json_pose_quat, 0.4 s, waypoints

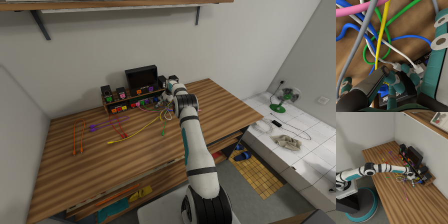R 851 -205 13, 38 -2 -93, 92 -9 38, 43, tips 0 28 100, 112 -36 129, 20 25 147, -17 24 146, -111 -36 130. Base. Camera 19 151 736, 67 -30 -68, -41 -91 0
{"arm": {"position": [0.851, -0.205, 0.013], "rotation": [0.139, 0.725, 0.661, 0.135], "gripper": 0.043, "thumb": [0.000, 0.028, 0.100], "index": [0.112, -0.036, 0.129], "middle": [0.020, 0.025, 0.147], "ring": [-0.017, 0.024, 0.146], "little": [-0.111, -0.036, 0.130]}, "base": [0.000, 0.000, 0.000]}

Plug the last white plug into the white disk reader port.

{"arm": {"position": [0.850, -0.202, 0.010], "rotation": [0.139, 0.721, 0.666, 0.130], "thumb": [0.000, 0.028, 0.099], "middle": [0.020, 0.018, 0.147], "ring": [-0.019, 0.023, 0.147], "little": [-0.111, -0.036, 0.129]}}
